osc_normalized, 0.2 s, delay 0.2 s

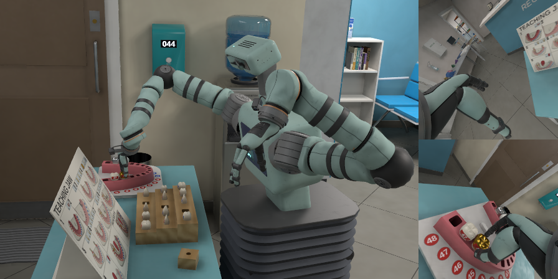R 505 -305 75, 0 0 -100, 13 -99 0, 21, tips 13 15 105, 13 59 106, 6 38 52. L 318 448 360, 0 -1 -100, -86 -50 0, 81, tips 13 10 103, 18 -89 104, 3 -90 105. Base. Camera 669 1290 736, -28 -91 -32, -96 29 3

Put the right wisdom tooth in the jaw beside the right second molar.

[-0.014, 0.257, 0.113, 0.002, -0.002, 0.254, 0.37, 0.000, 0.006, 0.000, -0.001, -0.006, 0.005, -0.003, 0.000, 0.020, -0.002, -0.002, 0.001, 0.000, 0.000, 0.000, -1.00, 0.000, 0.000, 0.000, 0.000, 0.000, 0.000, 0.000, 0.000, 0.000, 0.000, 0.000, 0.000]
